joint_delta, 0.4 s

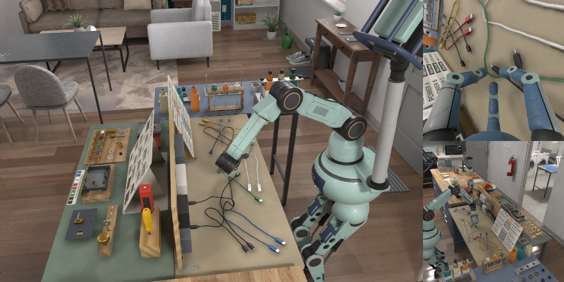R joints -13 47 89 133 -69 145, 494 -55 910, -14 -72 -68, 14 67 -73, 25, tips 0 -21 146, 18 10 147, -18 11 146. Torso joints 293. Base. Camera 706 1237 1965, -9 -82 -57, -99 12 -2

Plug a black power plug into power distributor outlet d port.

R521510520477531513500t500500500i500500500m500500500 B500500500
